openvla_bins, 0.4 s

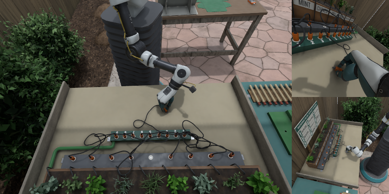R 110 68 845, 4 72 69, -86 38 -34, 2, tips 15 36 125, 16 60 126, 7 45 63, -10 43 56, -22 42 51. Base. Camera 758, -4 -56 -83

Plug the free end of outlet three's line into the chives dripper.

129 142 119 131 157 171 0 128 128 128 128 128 128 128 128 128 128 128 128 128 128 128 128 128 128
